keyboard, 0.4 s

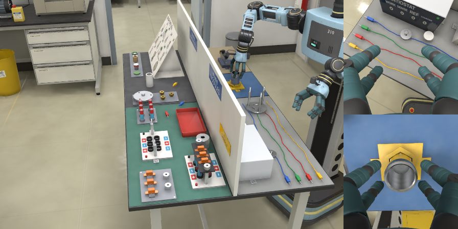R 350 897 1846, -15 99 -2, -11 0 99, 56, tips 19 -36 131, 19 36 131, -19 37 131, -19 -36 131. L 539 795 1271, -56 74 -37, -55 0 83, 59, tips 19 38 131, 19 -37 131, -19 -37 131, -19 37 131. Base. Camera 980, -1 53 84, 100 2 0

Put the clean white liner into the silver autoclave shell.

R> a24 r44 s20 k2 q4 j9 z4 thumb 0 -2 0 index 0 2 0 middle 0 1 0 ring 0 -2 0
